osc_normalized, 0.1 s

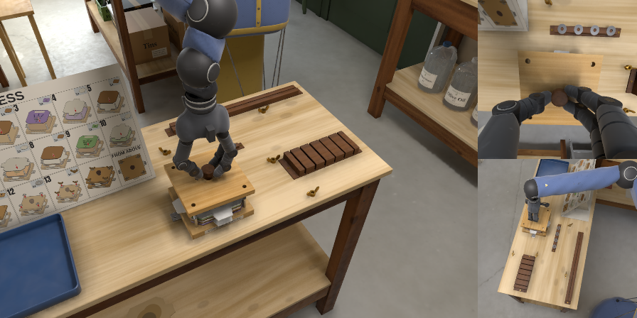R 949 -252 985, 0 0 -100, -25 97 0, 19, tips 0 -20 176, 15 22 177, -15 21 178. Base. Camera 1572 -300 1626, -70 14 -70, 20 98 0

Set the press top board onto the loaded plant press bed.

[0.000, 0.000, 0.000, 0.000, 0.000, 0.000, 0.94, 0.000, 0.000, 0.000, 0.000, 0.000, 0.000, 0.000, 0.000, 0.000, 0.000, 0.000, 0.000]
